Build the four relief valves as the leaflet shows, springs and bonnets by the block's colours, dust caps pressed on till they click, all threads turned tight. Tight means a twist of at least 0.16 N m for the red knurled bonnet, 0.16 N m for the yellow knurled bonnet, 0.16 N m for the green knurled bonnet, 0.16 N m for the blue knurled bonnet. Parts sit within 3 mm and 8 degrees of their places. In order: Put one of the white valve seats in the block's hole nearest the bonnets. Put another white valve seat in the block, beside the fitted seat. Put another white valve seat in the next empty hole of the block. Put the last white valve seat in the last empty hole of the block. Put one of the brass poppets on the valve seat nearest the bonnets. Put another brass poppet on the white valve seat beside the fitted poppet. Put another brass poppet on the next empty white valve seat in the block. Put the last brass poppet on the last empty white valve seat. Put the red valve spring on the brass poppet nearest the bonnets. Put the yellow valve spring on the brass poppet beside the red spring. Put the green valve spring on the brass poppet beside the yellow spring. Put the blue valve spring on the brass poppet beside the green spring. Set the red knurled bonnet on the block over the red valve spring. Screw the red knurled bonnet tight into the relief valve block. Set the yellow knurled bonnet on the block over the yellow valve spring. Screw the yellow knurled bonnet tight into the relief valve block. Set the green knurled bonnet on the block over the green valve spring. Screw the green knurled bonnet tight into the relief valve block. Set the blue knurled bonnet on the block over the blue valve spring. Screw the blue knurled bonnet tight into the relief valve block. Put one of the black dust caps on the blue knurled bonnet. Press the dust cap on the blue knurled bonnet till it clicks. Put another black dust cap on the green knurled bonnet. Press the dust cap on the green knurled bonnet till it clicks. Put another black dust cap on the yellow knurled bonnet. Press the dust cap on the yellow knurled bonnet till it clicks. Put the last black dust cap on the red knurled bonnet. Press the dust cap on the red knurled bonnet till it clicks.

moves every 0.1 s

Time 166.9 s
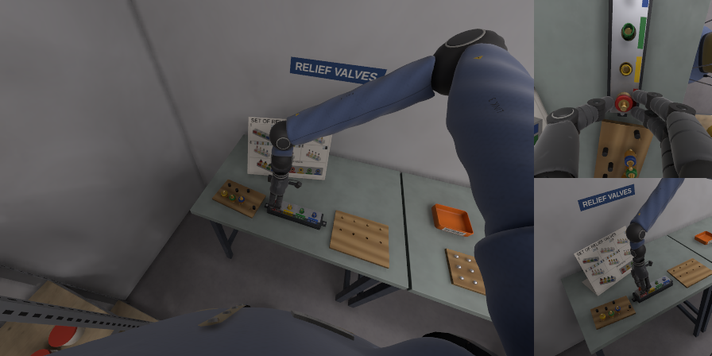C550 R512687374500600500475500403029t500473676i515525679m485525678e601540362

R498499499500450500500e489483502
R498499499500449500500
R498498499500449500500
R498498499500450499500e486483502
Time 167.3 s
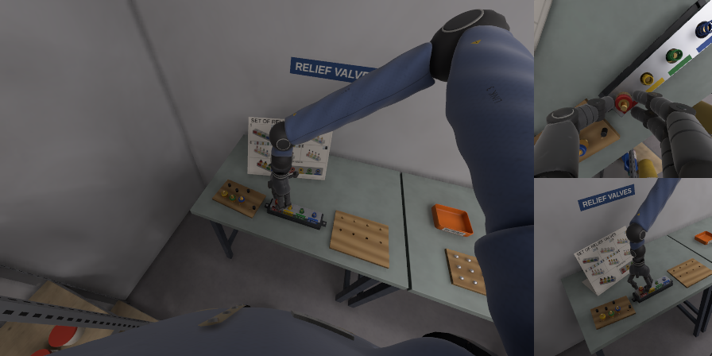C550 R512687374500600500548500412029t500473676i515525679m485525678e596533363

R498499498501450500500
R498499498501450500500e485483501
R499499498500449500500
R499498499500449499500
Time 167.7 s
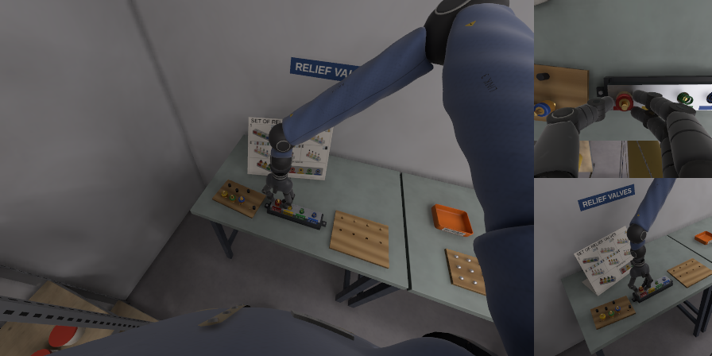C550 R512687374500600500595500468029t500473676i515525679m485525678e589525363

R499499498500449499500e483483500
R499499499500450500500
R499498499500450500500e483483499
R499498498500450500500
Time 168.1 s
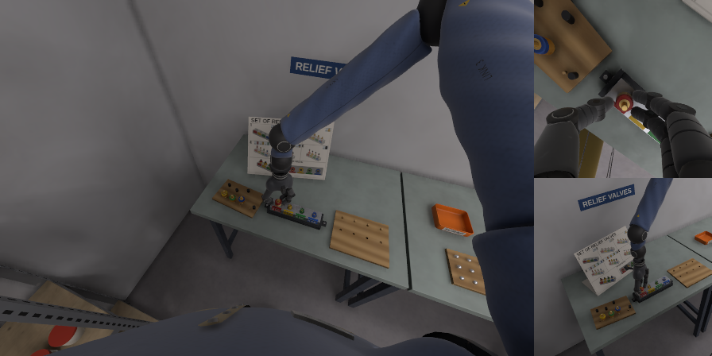C550 R512687374500600500591500541029t500473676i515525679m485525678e582517363

R499499498500449499500
R500499499500452499500
R500499499500459500500e507504500
R499498498500470500500e524518501
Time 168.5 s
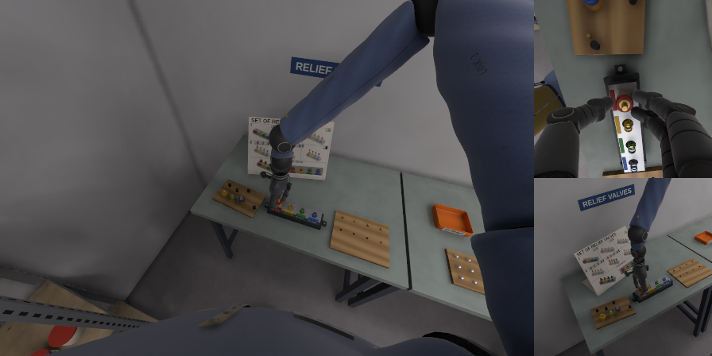C550 R512687373500600500547500588029t500473676i515525679m485525678e578512363

R501499499500484500500
hold
hold
hold
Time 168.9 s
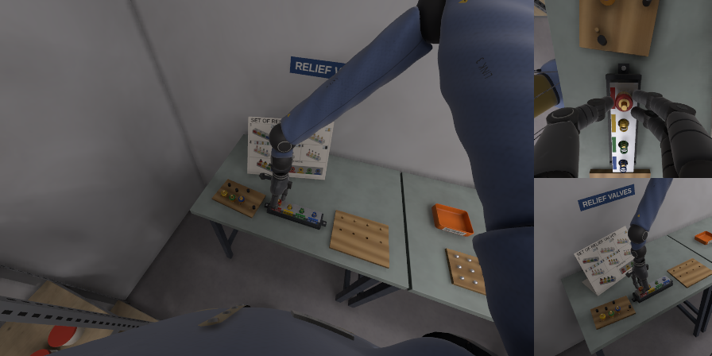C550 R512686373500600500539500592029t500473676i515525679m485525678e581515363

hold
R499499499500501500500t500501500i500497500m500498500e509509501
R499499499500502500500t500505500i500494500m500495500e515513501
R499499499500503500500m500495500e514515501
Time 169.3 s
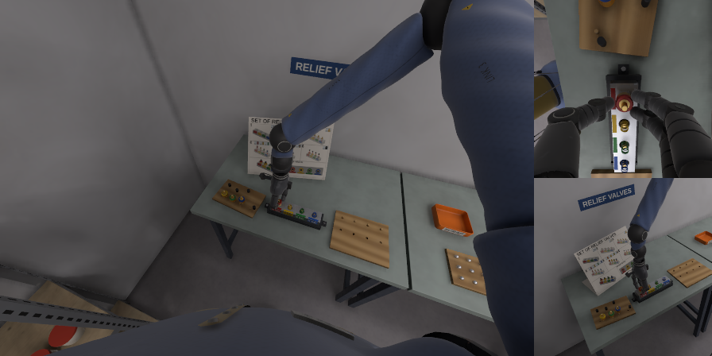C550 R512687373500600500541500591023t500476676i515521679m485522678e584518363

R499499499500506500500t500505500i500494500m500495500e514518501
R498499499500516500500t500501500i500498499m500499500e525529500
R499500499500528500500t500504498i500495498m500496498e520525500
R499500499500539500500t500507497i500493497m500493497
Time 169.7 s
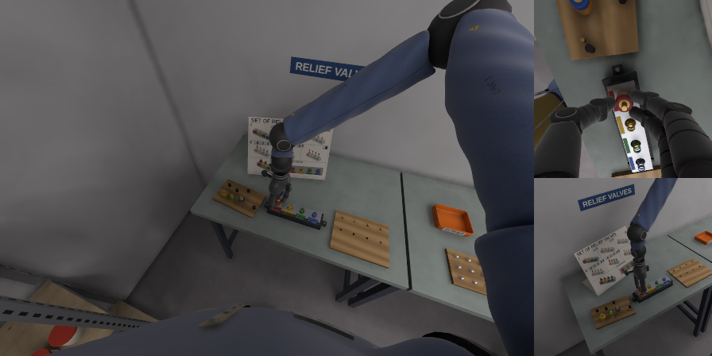C550 R512687373500600500566500575021t500477676i515520678m485521678e592527363

R499499499500546500500t500509496i500492497m500492497e509516500
R498499499500549500500t500509497
R499498499500550500500
R499498499500551500500
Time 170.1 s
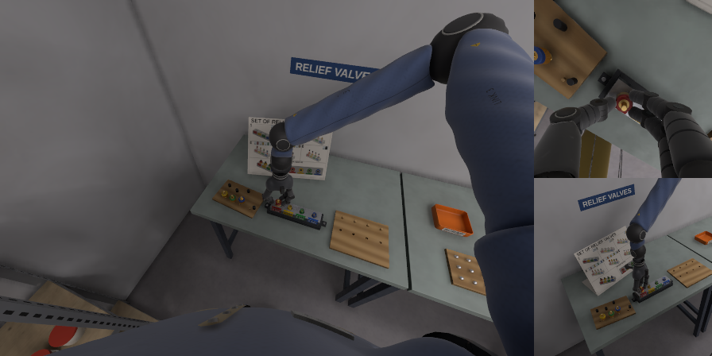C550 R512687374500600500599500512019t500477676i515519678m485520678e597534363

R499499500500550500500e512518498
R499498500500550500500
R499498499500550500500
R499499500500549500500e511517498
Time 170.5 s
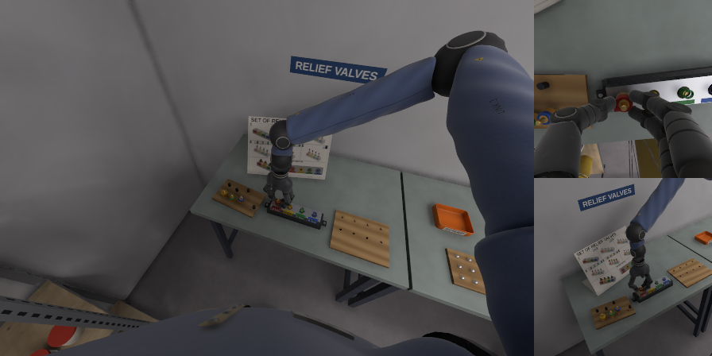C550 R512686374500600500581500442019t500477676i515519678m485520678e602541362

R500499500500549500500
R500499499500550500500
R500498499500550500500
R500498500500550500500e508516498
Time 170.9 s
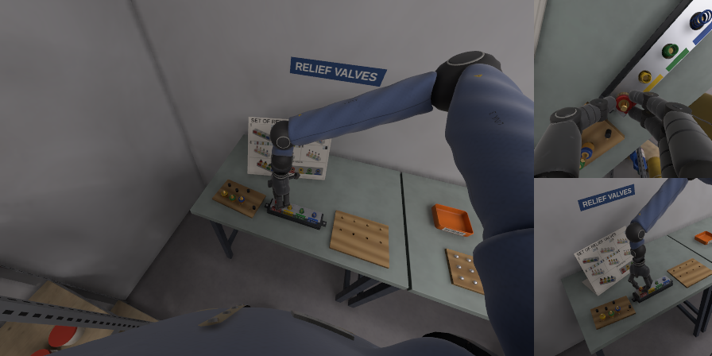C550 R512687374500600500522500402019t500477676i515519678m485520678e606549361

R500499500500550500500
R499499499500550500500
R500498499500550500500e506516497
R500499499500550500500
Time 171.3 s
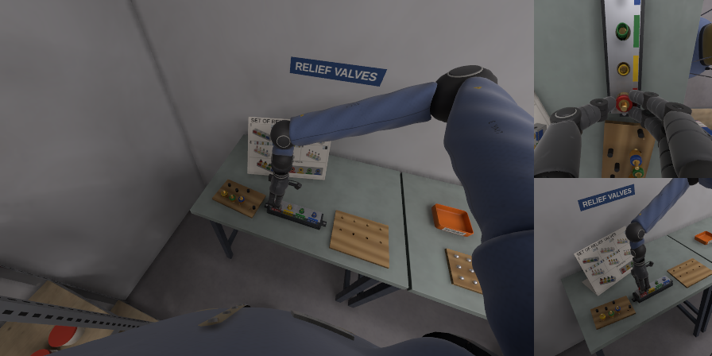C550 R512687374500600500450500413019t500478676i515519678m485520678e609555360

R499498499500550500500e505515497
R499498499500550500500
R499499499500550500500e505513497
R500499499500550500500
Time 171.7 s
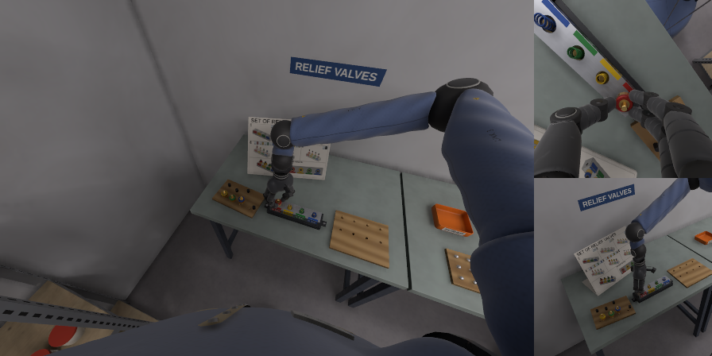C550 R512687374500600500405500470019t500478676i515519678m485520678e611561358

R499498499500550500500
R499498499500549500500e506515496
R499499499500549500500
R499499499500550500500e503512497
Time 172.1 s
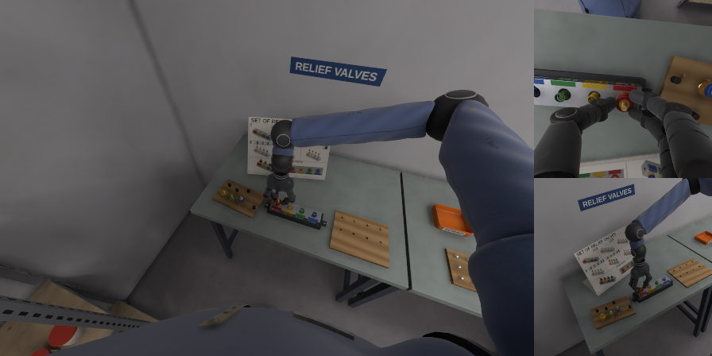C550 R512687373500600499409500541019t500478676i515519678m485520678e613568357

R499498499501550500500
R499499499501550500500
R499499499500546500500e502502499
R499498500500539500500e496478505
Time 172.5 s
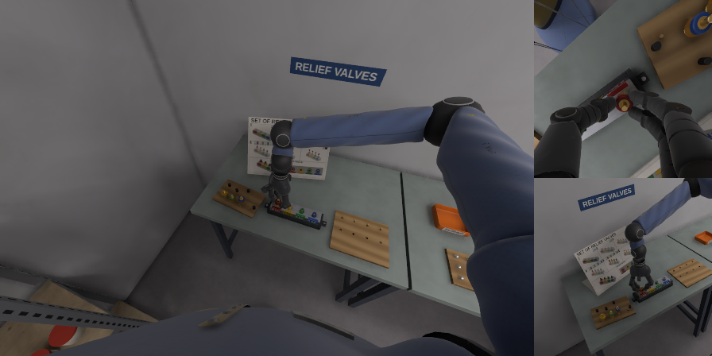C550 R512687373500600500456500590019t500478676i515519678m485520678e613571356

R499498500500528500500e493469507
R499498499500513500500
R500498499
hold
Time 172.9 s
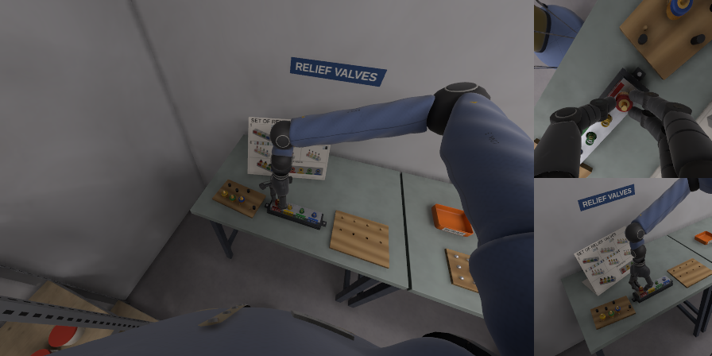C550 R512687373500600500473500596019t500478676i515519678m485520678e612564358

hold
Rt500505498i500497499m500496499
R500498499501497500500t500501500i500499500m500499500
R500497499501488500500t500499500i500501500m500501500
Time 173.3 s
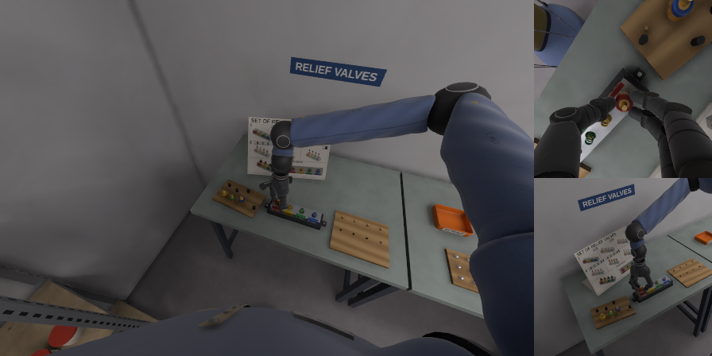C550 R512687373500600500470500595021t500477677i515520678m485520678e612564358

R500497500500478499500t500497500i500502500m500503500e498491502
R500498500500465499500i500502500
R499499499500456500500e497487502
R499500499500452500500i500501499
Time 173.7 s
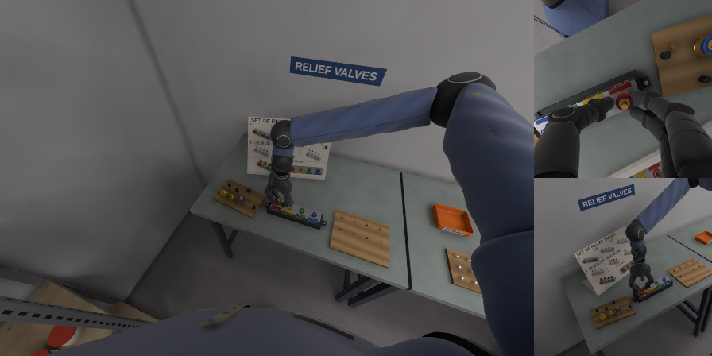C550 R512687373500600500425500566026t500474676i515523679m485523678e611559359

R499499500500451499500
R499500499500451499500i500502500m500501500
R499499500500452500500
R499499500500451500500m500501500e494482503
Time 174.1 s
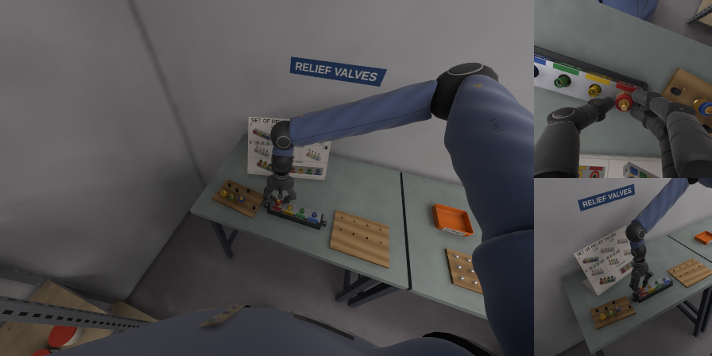C550 R513687374500600500400500501027t500474676i515524678m485524678e609554360

R499499500500451499500m500501500
R498498500500450499500
R498499499500450500500e493485502
R499499500500449500500
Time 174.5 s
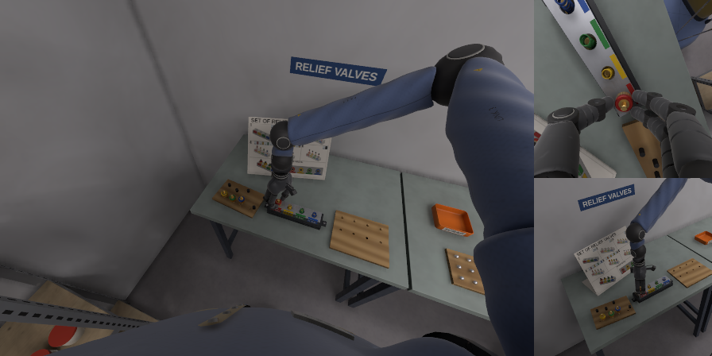C550 R512687374500600500426500433028t500474676i515524678m485524678e605546361

R499499500500449500500
R498499499500449500500e491485502
R498499499500449499500
R498498499501449499500e486482503
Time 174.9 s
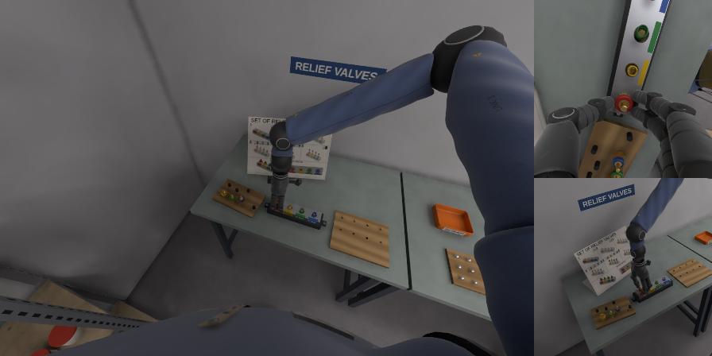C550 R512687374500600500492500400028t500474676i515524678m485524678e600539362

R498498499500450500500
R499499498500450500500e489483501
R499500498500450500500
R498499499500449500500
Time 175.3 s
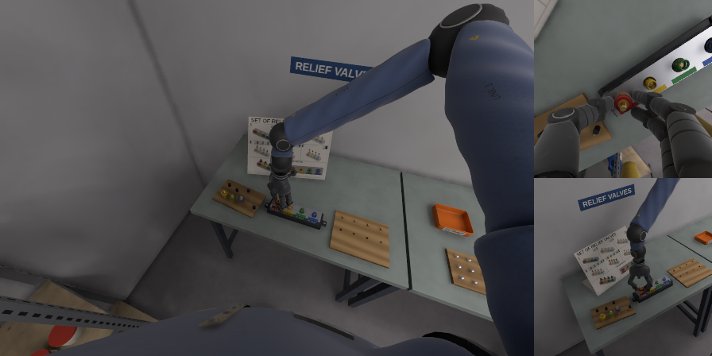C550 R512687374500600500562500422028t500474676i515524678m485524678e594531363

R498498499500449500500e485482501
R498499498500449499500
R498499498501449499500
R499499498500450500500e486484500
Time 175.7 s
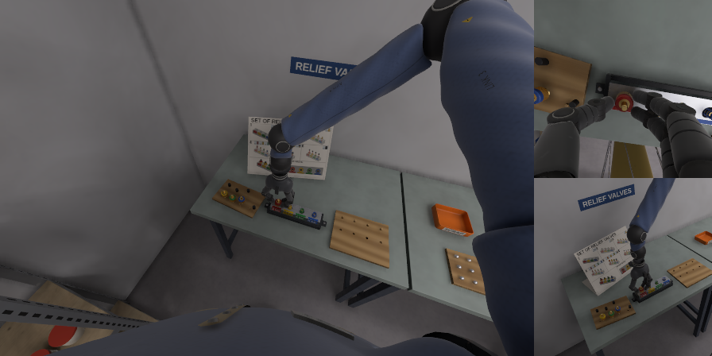C550 R512688373500600500599500486028t500474676i515524678m485524678e587523364

R499499499500450500500
R499499499500454500500e494494500
R499499498500462500500e514513500
R500499499500474500500e521521500
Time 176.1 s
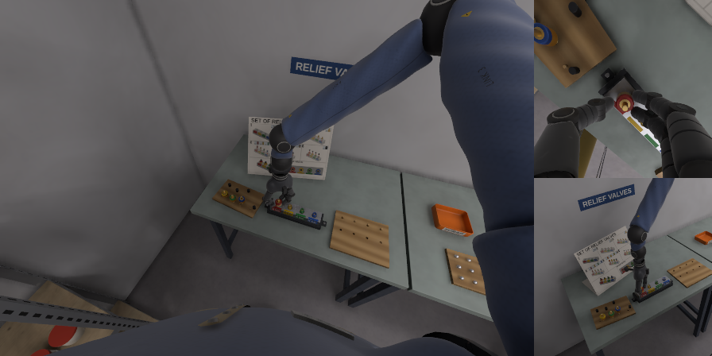C550 R512687373500600500589500546028t500474676i515524678m485524678e586521364

R500499500500488500500
hold
hold
hold
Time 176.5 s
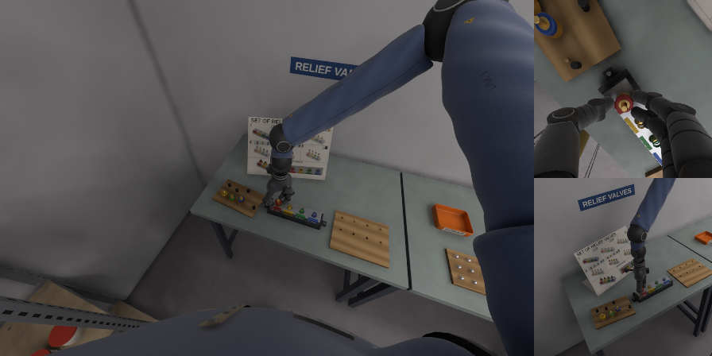C550 R512688373500600500586500551028t500474676i515524678m485524678e588523363

hold
Rt500504500i500495500m500495500
hold
Rt500504500i500494500m500495500
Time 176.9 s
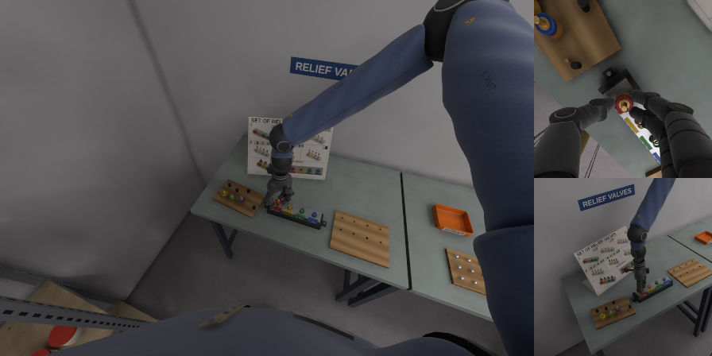C550 R512687374500600500586500551022t500476677i515521679m485521678e588523363

Rt500499500i500499500m500494500
Rt500507498i500495498m500495498
Rt500514495i500489496m500490496
R498499498500502500500t500518493i500487495m500488495e506506500
R499499499500512500500t500513495i500490496m500490496e517523500
R499499499500523500500t500513495i500489496m500489496e532539498
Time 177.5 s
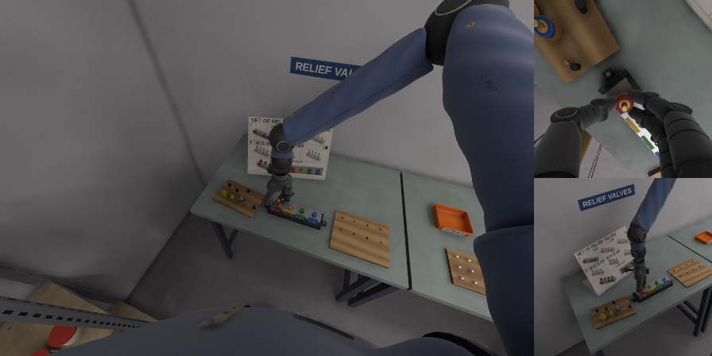C550 R512688374500600500589500545019t500478676i515520678m485520678e591527363

R499499500500534500500t500515494i500487495m500488495e531543497
R500499500500540500500t500516494i500486495m500487495
R499499500500544500500t500519493i500485495m500485495
R499499500500547500500t500519492
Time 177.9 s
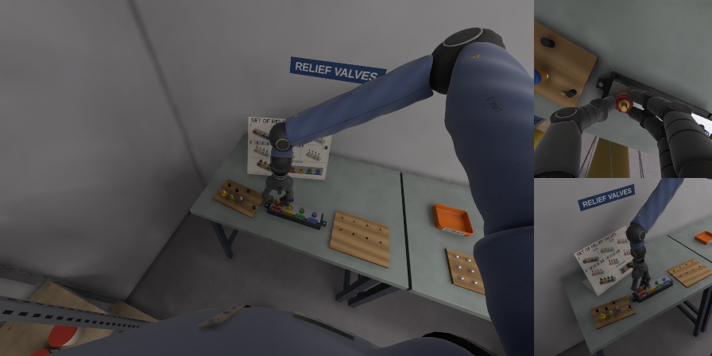C550 R511688374500600500600500490018t500478676i515519678m485519678e601541362

R499498500500550500500m500486495
R500499500500551500500
R500499500500551500500
R500498499500551500500e508514498
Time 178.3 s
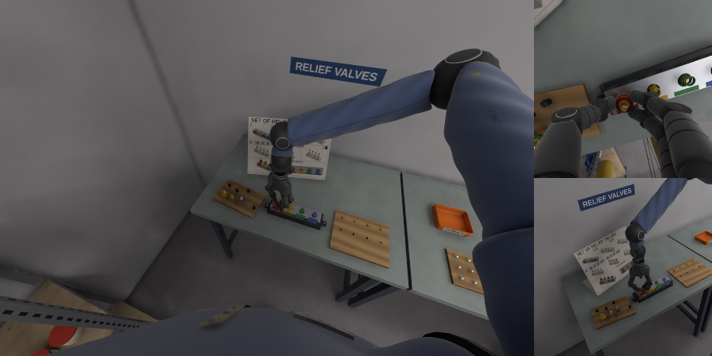C550 R512688374500600500567500425018t500478676i515519678m485519678e606549361

R500499499500551500500
R500499499500550500500
R500498499500547500500e507514497
R500499499500544500500e502504499
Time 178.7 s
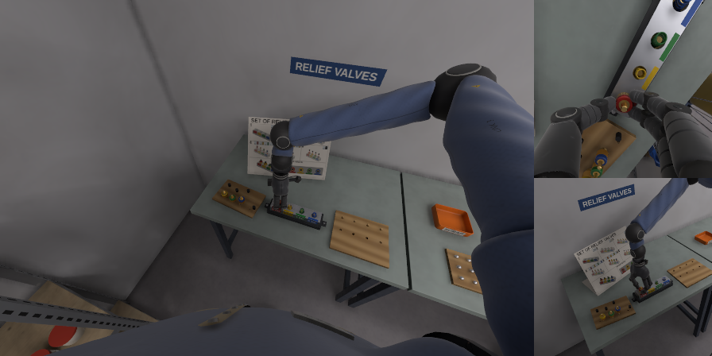C550 R512688374500600500500500400018t500478676i515519678m485519678e608555360

R500498499500545500500
R500498499500547500500e506511497
R500499498501548500500
R500499498501549500500
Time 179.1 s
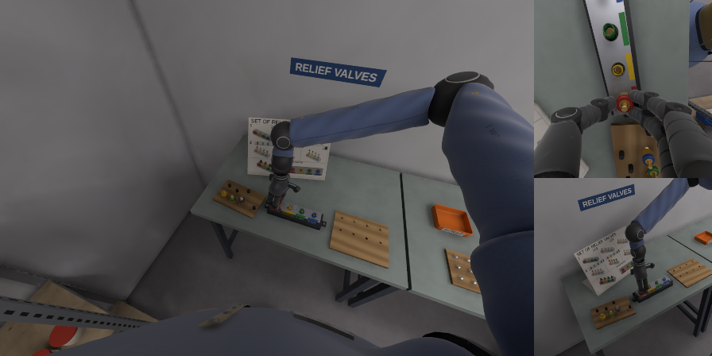C550 R512689374500600500436500423018t500478676i515519678m485519678e610559359

R500498498500548500500e505514497
R499499499500541500500
R499498499500533500500e500500500
R499498499500529500500e498487502
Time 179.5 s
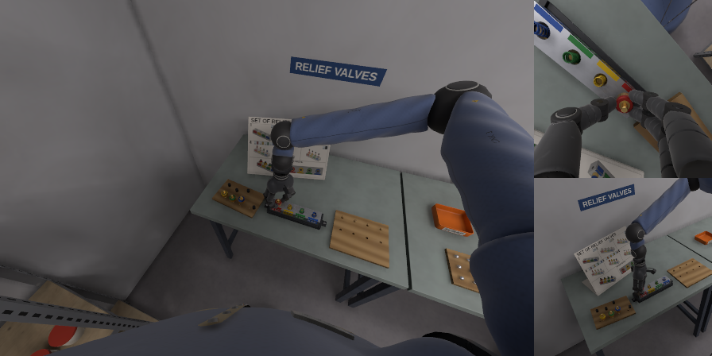C550 R512688374500600500404500473018t500479676i515518678m485521678e611562358

R499499500500529500500t500518493i500487495m500483494
R499498500500529500500
R499498500500528500500e504507498
R499499501501522500500
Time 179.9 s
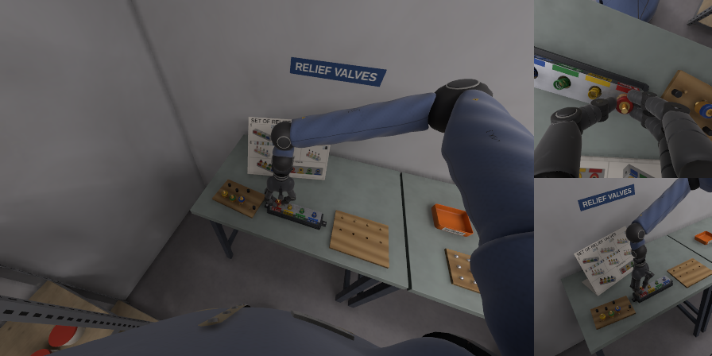C550 R513688373500600500401500514017t500479676i515516677m485522679e612562359

R499499502501515500500i500491496m500480492
R499499499500500500500
Ri500493497
hold
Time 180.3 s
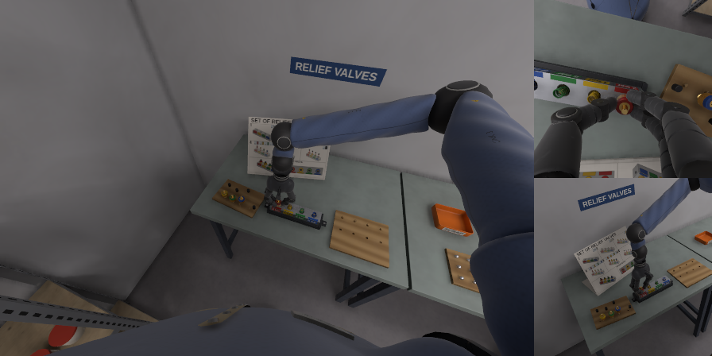C550 R512688373500600500402500521016t500479676i515515677m485522678e612563358

hold
hold
R499499499
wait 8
Rt500511496i500496498m500486495
Rt500503499i500499500m500497499
Rt500499500i500501500m500501500
Rt500498500i500502500m500502500
Rt500497500i500503500m500503500
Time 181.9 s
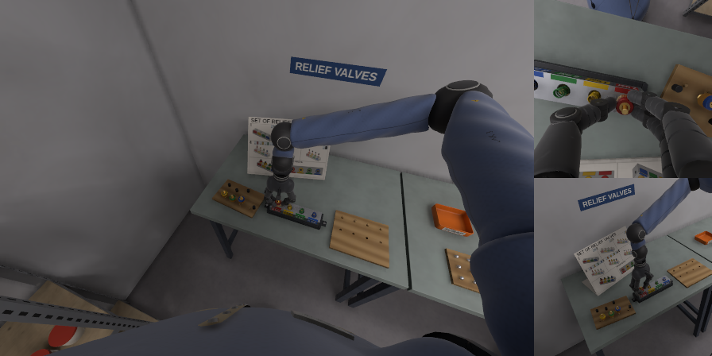C550 R512688372500600500402500521020t500478676i515516677m485525679e612563358

Rt500495500i500507500m500504500
Rt500494500i500510500
Rt500496500i500511500m500501499
Ri500505501
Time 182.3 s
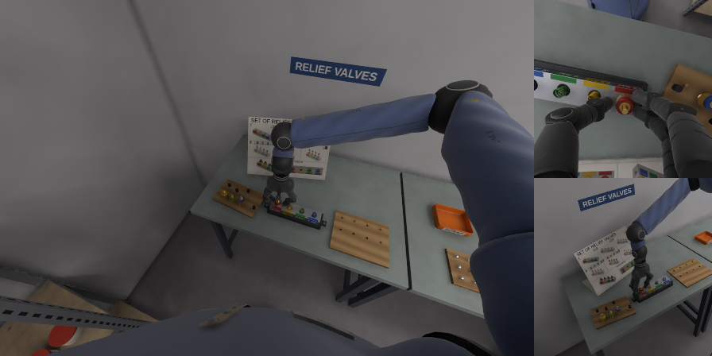C550 R512688372500600500402500521032t500472676i515526677m485528679e612563358

hold
R499496499
R498488500e502492500
R495479501e495472504
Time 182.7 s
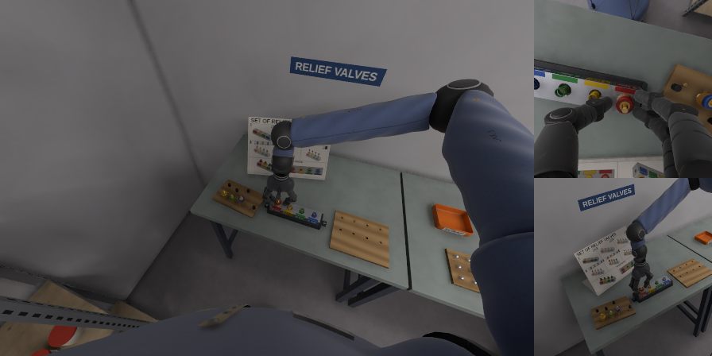C550 R512686373500600500402500521033t500472676i515527678m485527678e612561358

R487468503500499500500t500500501e486461508
R475466506500497499500e478468510
R458477511500493499500e463486514
R445494514500490500500e450498516
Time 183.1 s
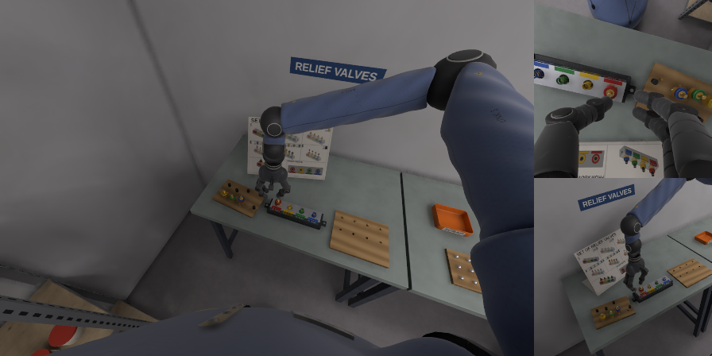C550 R502675376500600500401500516033t500471677i515527678m485527678e601549363

R440506515500487500500
R441511515500486500500
R441511515500485500500
R442511515501485500500e440507508
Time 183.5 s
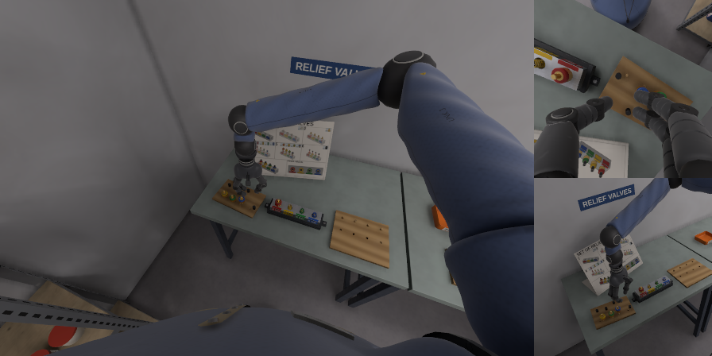C550 R477679382500600499400500495033t500472677i515527678m485527678e576552368

R444511514501487500500
R449510513501488500500
R457509511501491500500
R466507508501494501500
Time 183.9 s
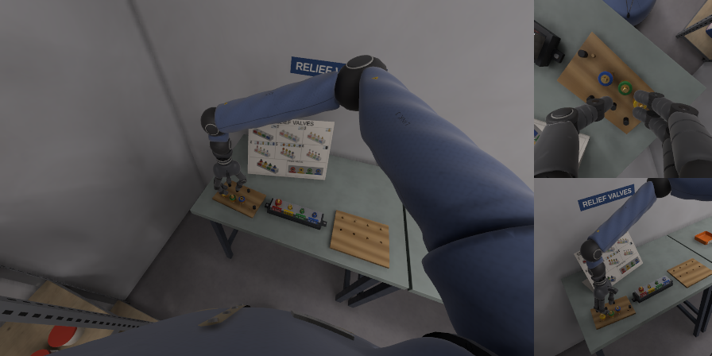C550 R456683388501600499402501478033t500472677i515527678m485527678e553554369

R476504506501496501500e475503499
R485502504
R491500502501499500500
R495500500
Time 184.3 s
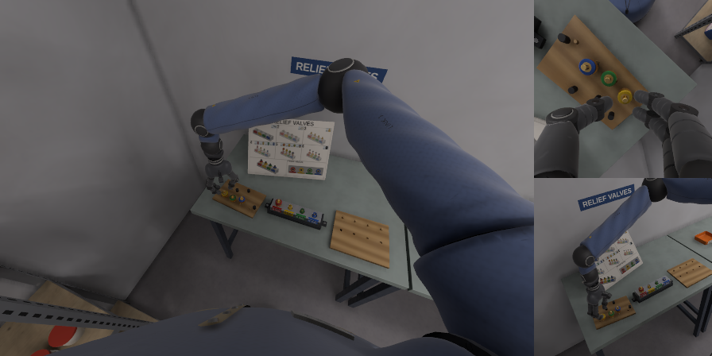C550 R449685390501600500403501474033t500472677i515527678m485527678e545555369

hold
hold
hold
hold
hold
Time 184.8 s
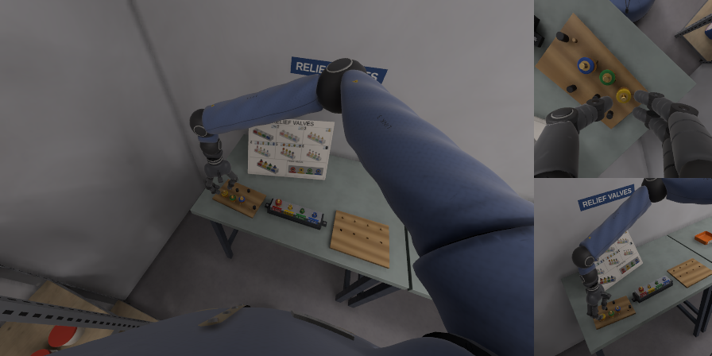C550 R448685391501600500403501474033t500472677i515527678m485527678e545555369

R500506499
R500512499
R500517499
R500517499
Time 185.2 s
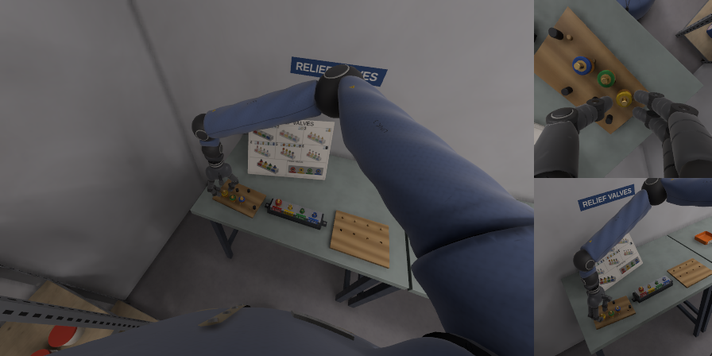C550 R448691391501600500403501474033t500472677i515527678m485527678e544558368

R500514499500500501500
R500508499
R500503499
hold
